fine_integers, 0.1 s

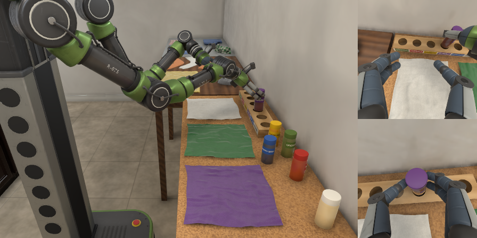R 750 219 939, 77 -5 -64, -6 -100 0, 34, tips 0 -27 145, 12 24 146, -12 25 147. L 607 371 993, 77 -5 -64, -6 -100 0, 69, tips 0 43 146, 12 -43 146, -12 -43 146. Base. Camera 378 -862 1369, 1 89 -45, 100 -3 -2
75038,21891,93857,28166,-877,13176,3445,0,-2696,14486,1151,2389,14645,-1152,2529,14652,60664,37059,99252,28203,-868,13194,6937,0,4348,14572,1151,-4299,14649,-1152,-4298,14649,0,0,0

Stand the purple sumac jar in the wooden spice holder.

74945,21911,92426,28170,-872,13178,1958,0,-1478,14117,1151,1473,14371,-1151,1400,14359,60659,37073,99248,28209,-873,13197,6981,0,4376,14572,1151,-4289,14662,-1151,-4289,14662,0,0,0
